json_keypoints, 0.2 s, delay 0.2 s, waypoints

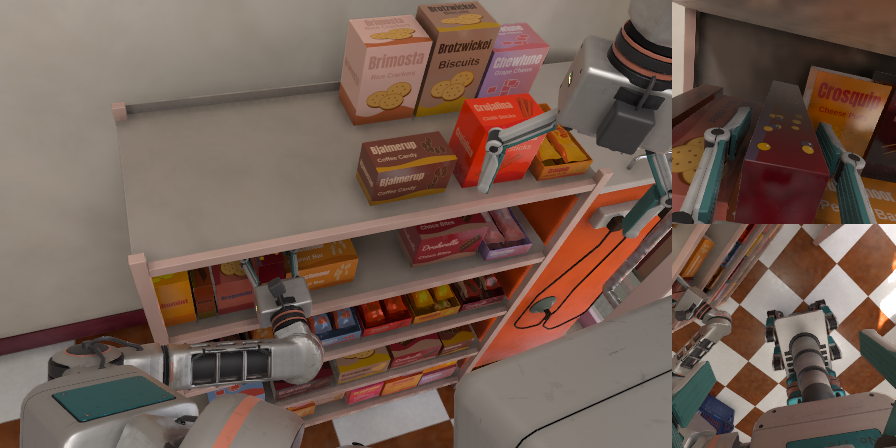R 416 48 595, 0 0 -100, 0 -100 0, 144. L 575 455 137, 80 60 1, 60 -80 0, 70. Camera -32 196 998, 63 12 -77, 31 -94 11
{"right": {"points": [416.0, 48.2, 714.8, 415.9, 130.2, 594.8, 415.9, -33.7, 594.8]}, "left": {"points": [479.7, 382.4, 136.3, 602.6, 418.8, 137.3, 548.3, 490.7, 137.2]}}

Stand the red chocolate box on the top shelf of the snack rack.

{"right": {"points": [416.4, 48.2, 714.7, 416.4, 130.2, 594.8, 416.4, -33.8, 594.7]}, "left": {"points": [505.0, 402.9, 137.0, 628.1, 438.8, 137.1, 574.1, 510.9, 137.2]}}
